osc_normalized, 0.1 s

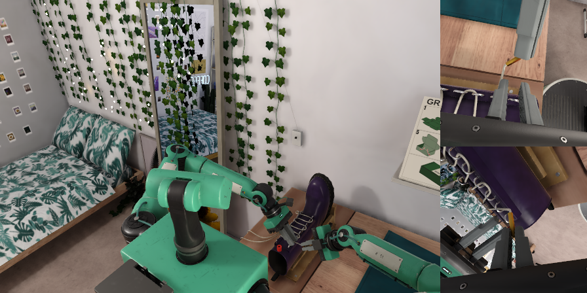R 498 -88 941, 1 75 -66, -45 -58 -67, 6. L 505 -30 931, 0 -63 -78, -100 0 -1, 16. Base. Camera -308 -469 1903, 63 58 -51, 63 -77 -10

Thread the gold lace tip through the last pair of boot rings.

[0.000, 0.000, 0.000, 0.005, 0.244, -0.214, 1.00, -0.012, -0.018, -0.010, -0.023, -0.005, -0.001, 0.72, 0.000, 0.000, 0.000]
